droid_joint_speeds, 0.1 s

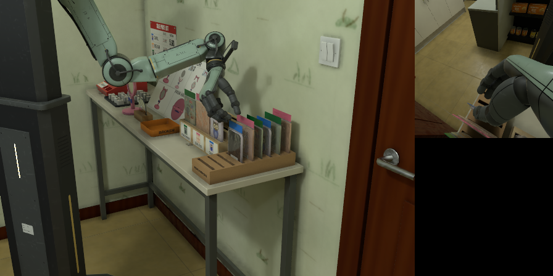R joints 52 17 92 -42 -111 154, 253 -502 1043, -4 -65 -76, -88 38 -28, 26, tips 19 34 149, 30 79 149, 8 79 149, -13 49 80. Torso joints 832. Base. Camera -1076 -1073 1472, 84 42 -34, 44 -90 -1

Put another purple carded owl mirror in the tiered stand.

[0.00, 0.00, 0.01, 0.00, 0.00, 0.00, 0.78, -0.004, -0.040, 0.000, -0.010, -0.060, -0.020, -0.015, -0.060, -0.025, 0.000, 0.000, 0.000, 0.000, 0.000, 0.000, 0.00]
